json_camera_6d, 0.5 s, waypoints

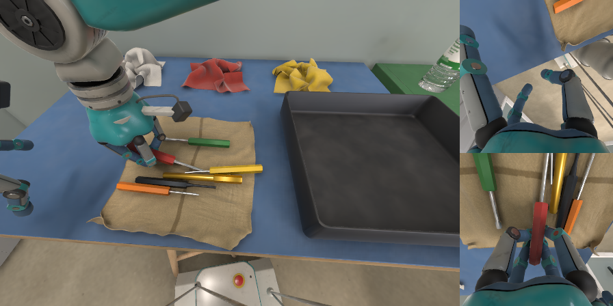R -150 10 317, 0 63 77, -74 53 -43, 0, tips 0 -5 120, 6 0 121, 0 4 127, -5 0 125. L -263 69 199, 1 62 78, 96 -22 17, 24, tips 0 19 123, 96 0 108, 0 -19 124, -96 0 109. Base. Head -9 52. Camera 277, 0 -62 -79
{"right": {"position": [-0.150, 0.010, 0.317], "rotation": [0.678, 0.567, -0.468, -0.735, 0.526, -0.427], "gripper": 0.000, "thumb": [0.000, -0.005, 0.120], "index": [0.006, 0.000, 0.121], "middle": [0.000, 0.004, 0.127], "ring": [-0.005, 0.000, 0.125]}, "left": {"position": [-0.263, 0.069, 0.199], "rotation": [-0.279, -0.752, 0.598, 0.960, -0.222, 0.169], "gripper": 0.024, "thumb": [0.000, 0.019, 0.123], "index": [0.096, 0.000, 0.108], "middle": [0.000, -0.019, 0.124], "ring": [-0.096, 0.000, 0.109]}, "base": [0.000, 0.000, 0.000], "head": [-0.150, 0.902]}

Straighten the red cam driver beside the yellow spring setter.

{"right": {"position": [-0.148, 0.002, 0.319], "rotation": [0.667, 0.576, -0.472, -0.745, 0.520, -0.419], "gripper": 0.000, "thumb": [0.000, 0.010, 0.109], "index": [-0.020, 0.000, 0.100], "middle": [0.000, -0.034, 0.096], "ring": [0.028, 0.000, 0.095]}, "left": {"position": [-0.263, 0.069, 0.199], "rotation": [-0.279, -0.752, 0.598, 0.960, -0.222, 0.169], "gripper": 0.024, "thumb": [0.000, 0.019, 0.123], "index": [0.096, 0.000, 0.108], "middle": [0.000, -0.018, 0.124], "ring": [-0.096, 0.000, 0.109]}, "base": [0.000, 0.000, 0.000], "head": [-0.150, 0.902]}
